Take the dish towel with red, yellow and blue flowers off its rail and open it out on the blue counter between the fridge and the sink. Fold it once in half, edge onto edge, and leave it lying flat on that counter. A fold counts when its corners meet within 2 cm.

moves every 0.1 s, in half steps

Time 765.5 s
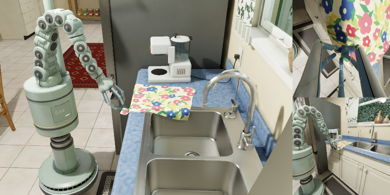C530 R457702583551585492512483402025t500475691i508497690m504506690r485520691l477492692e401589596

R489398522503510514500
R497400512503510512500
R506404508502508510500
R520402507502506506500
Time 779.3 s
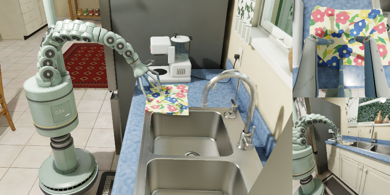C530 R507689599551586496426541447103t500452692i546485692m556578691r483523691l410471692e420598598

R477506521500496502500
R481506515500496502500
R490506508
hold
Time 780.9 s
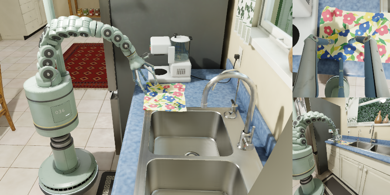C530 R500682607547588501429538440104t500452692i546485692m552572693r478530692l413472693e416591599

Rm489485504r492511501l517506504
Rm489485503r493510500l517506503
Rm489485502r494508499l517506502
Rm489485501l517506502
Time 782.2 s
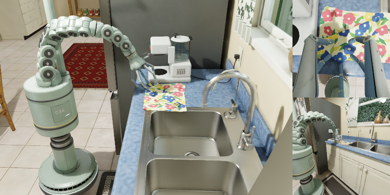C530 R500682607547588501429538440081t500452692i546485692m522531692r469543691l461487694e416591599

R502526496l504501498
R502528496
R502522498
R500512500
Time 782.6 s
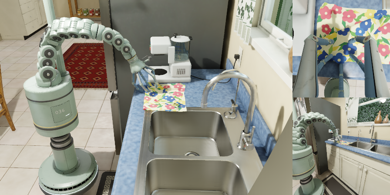C530 R501687606547588501429538441080t500452692i546485692m522530692r469543691l465489692e418594598

hold
hold
hold
R490502502500500502500
R478502501
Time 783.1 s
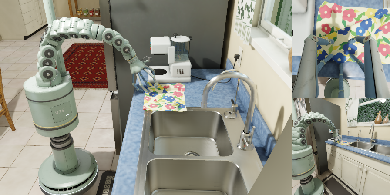C530 R500687606546589501429538441078t500452692i546485692m522530692r470541691l465489692e417594598

R472502501500500502500
R472502501500500504500e485496487
R472502503500500504500e483498487
R474502503500500504500
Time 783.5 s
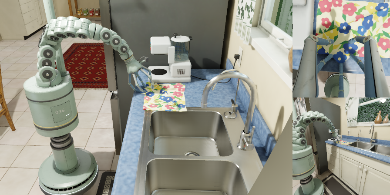C530 R494688607545590500428536440077t500452692i546485692m522530692r471540691l465489692e414593596

R484502501
hold
hold
hold
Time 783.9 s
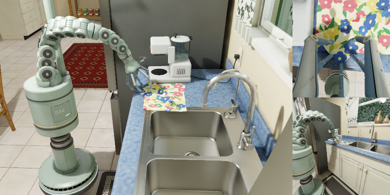C530 R492688607543590500428535440077t500452692i546485692m522530692r471540691l465489692e413592595

hold
hold
R502486500500498500500t500503500i497501500m504505500r501498501l495498500
R502474500500494500500t500506500i495502500r503496501
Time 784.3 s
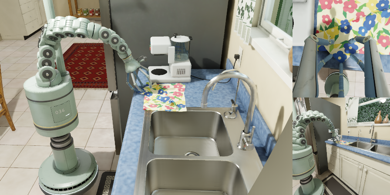C530 R492686607543590501428535440078t500454692i544486692m524532692r471540691l462488692e413592595

R502478500496484498500r503496500
R502494500492474496500r503496500
R502502500488468495500
R502500498488468495500
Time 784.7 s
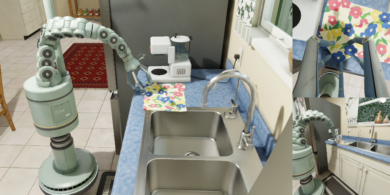C530 R492684607545589503442532425073t500457692i541487692m525535692r475535691l460487692e411591593

R502500498490468496500
R502500498490468496500
R502500500490466496500
R504500500488466493500
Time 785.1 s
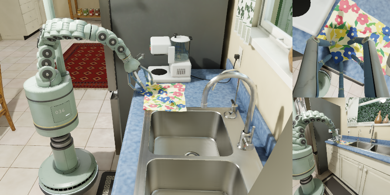C530 R493684607547588508463528411073t500457692i541487692m525535692r475535692l460487692e410593590

R502500498488468493500
R502500498490468496500
R502500498490468496500
R502498498488468495500
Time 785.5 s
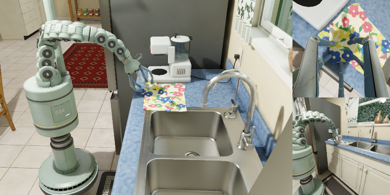C530 R494684607548587512486521403073t500457692i541487692m525535692r475535692l460487692e409595588

R502498498488468495500
R504500498490470496500
R504500498494482498500
Re510476506
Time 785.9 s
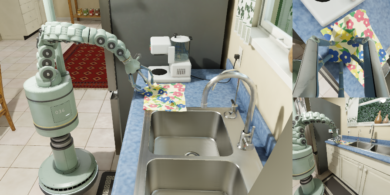C530 R494684607548587515503516401073t500457692i541487692m525535692r475535692l460487692e409597587

hold
hold
R498500500
R498506500500500500500
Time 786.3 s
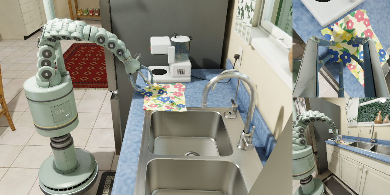C530 R494684607547587515503515401073t500457692i541487692m525535692r475535692l460487692e410593588

R500518500
R502526498500502500500
R502528498500504500500
R502520500
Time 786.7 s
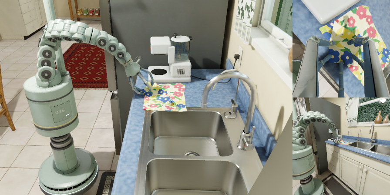C530 R494689607548587514501515401072t500457692i541487692m525535692r476534691l461487691e411595588

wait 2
Rr498502501l497499501
Rl496499501
Rt500504500i497501500m498497500r501499501l501500501
R498506498t500506500i495502500m497496500r502497501l504501501
R496506498t500506500i495502500m497495500r503497501
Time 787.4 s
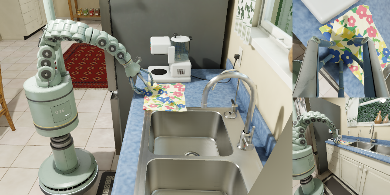C530 R494689606547587514501515401065t500461692i539487692m523532692r478530691l465489691e412596588

R496506498t500506500i495502500m497495500r503496501l504501501
R496506500t500506500i495502500m497495500r503496500l504501500
R496506498t500506500i495502500m497495500r503496500l504501500
R496504498t500506500i495502500m497495500r503496501l504501501
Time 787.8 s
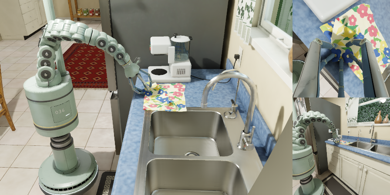C530 R493690606547587514501515401049t500469692i532490692m519526692r483523691l472491691e411596587

R496504498t500506500i495502500m497495500r502497501l503501501
R496504498t500506500i495502500m497495500r502497501l504501501
R494504498t500506500i495502500m497495500r503496500l504501500
Rt500506500i495502500m497495500r503496500l504501500
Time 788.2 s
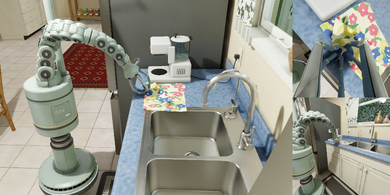C530 R492691606548587514501515401034t500478692i525492692m515520692r487517691l479493691e411596586

R496502500t500506500i495502500m497495500r503496500l504501500
R496502500t500506500i495502500m497495500r503496501l504501501
R494502498t500506500i495502500m497495500r503496501l504501501
R494504498t500506500i495502500m497495500r503496500l504501500
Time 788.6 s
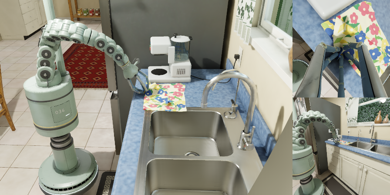C530 R491692606548587514501515401019t500486692i519494692m510514692r491512692l485495692e410596586

R496504498t500506500i495502500m497495500r504495500l505502500
R496502498t500506500i495502500m497495500r503495500l505501500
R496502498t500506500i495502500m496495500r503495500
R496504498t500506500i495502500m496495500r504494499l505502500
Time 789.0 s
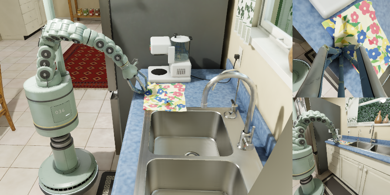C530 R490692605548587514501515401006t500493692i513496692m506508692r494508693l488496692e409595585

R496506500t500507500i494502500m496495500r505493499l506502500
R494506500t500508499i494502499m496494499r505493498l503501499
R492508498t500504498i493502499m495494499r503496498l502501499
R492510498i492503498m495493498
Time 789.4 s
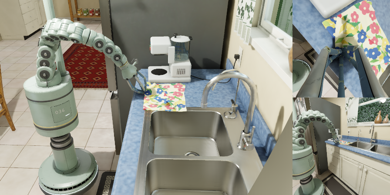C530 R489692605548586514501515401003t500495694i510497693m505506693r494508694l489496693e409595584

R492510500i491503498m494492498
R494512500t500511495i487504494m492489493r508488494l511504495
R494512500t500523489i471509485m482475484r518475485l527509487
R494510500500500502500t500534481i457514473m473463471r527463473l541513476
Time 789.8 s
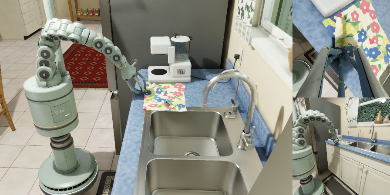C530 R489692605549586514501515401001t500495693i509497693m504505693r495507693l490497692e408595584

Rt500536479i454515470m471460468r529460470l544514473
R496510502
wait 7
Rt500506495i490503494m493490493r506492495l511504495
Rt500494498i507498499m504506499r505494496
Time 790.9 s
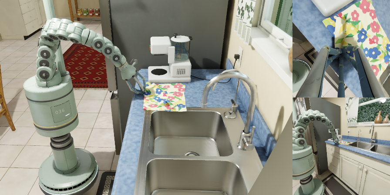C530 R488692605549586514501515401001t500495692i508497692m504505693r495507692l491497691e408595584

Rt500494498
Rt500490500i508497500m504506499r506492495
Rt500488502i509497501m505507500
Rt500490501m505508500r506492495
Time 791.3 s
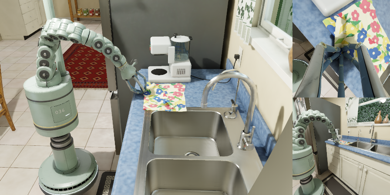C530 R488692605548586514501515401015t500483691i518494691m509512691r495507691l490497690e408595584

hold
Rr506491495
Rm501501500
hold
hold
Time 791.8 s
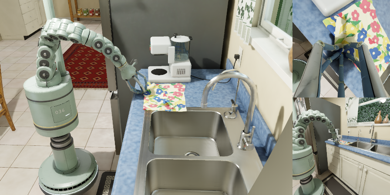C530 R488692605548586514501515401023t500478691i521493692m513518691r495507691l490497690e408595584

R514476505502502502500
R532448507504504502500
R552438510508508500500
R560452511508510500500
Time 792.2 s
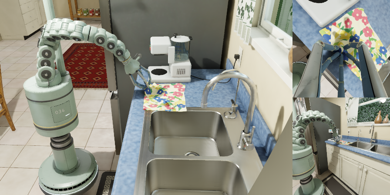C530 R496683606548586516497520402024t500478691i521493692m513518691r495507692l490497691e410593587

R546472510504508498500
hold
R504496498500502498500
hold
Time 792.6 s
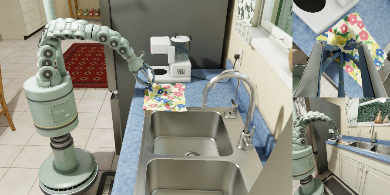C530 R500680607549586516494521402024t500478691i521493692m513518691r495507692l490497691e413593590

hold
R500500500
R516492497502504500500
R544476492506508500500
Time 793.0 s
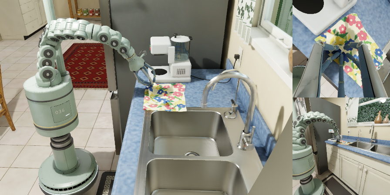C530 R502679606549586516492522403024t500478691i521493692m513518691r495507692l490497691e414593591

R566472491508512500500
R576480494508516498500e564518553
R580488498510516498500e570526549
R584494500510516496500e574538544
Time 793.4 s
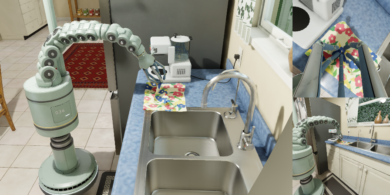C530 R518675605551584517483530406024t500478691i521493692m513518691r495507692l490497691e426597601

R566496503508510496500e557538529
R532500503e526518509
hold
R500498500500502498500
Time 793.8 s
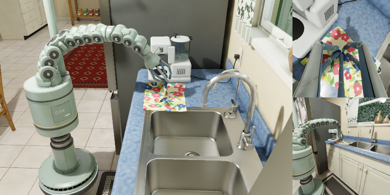C530 R525674606552583518480532408024t500478691i521493692m513518691r495507692l490497691e434602605

R500500500
hold
hold
hold
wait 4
